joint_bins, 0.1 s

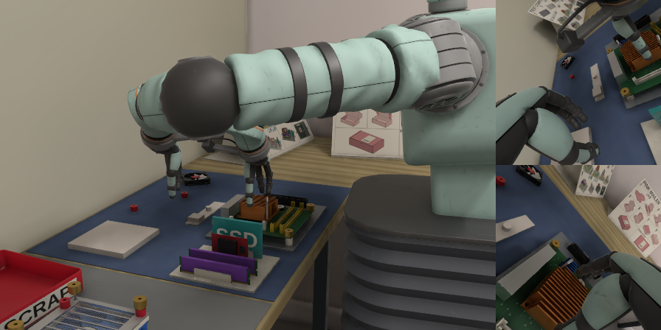R joints 81 21 -82 97 152 -161 -100, 376 -54 77, -2 1 -100, -8 -100 0, 79, tips 13 -7 104, 20 85 106, 5 85 106. L joints 76 58 -74 101 107 -52 -2, 497 100 130, 0 0 -100, -35 94 0, 28, tips 13 -19 105, 20 -60 106, 6 -59 105. Torso joints 257. Base. Camera 82 979 449, 28 -92 -27, -96 -29 0

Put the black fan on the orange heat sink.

130 132 129 126 131 132 129 254 128 126 128 128 130 128 128 130 128 128 128 128 128 128 128 128 89 128 128 128 128 128 128 128 128 128 128 128 128 128
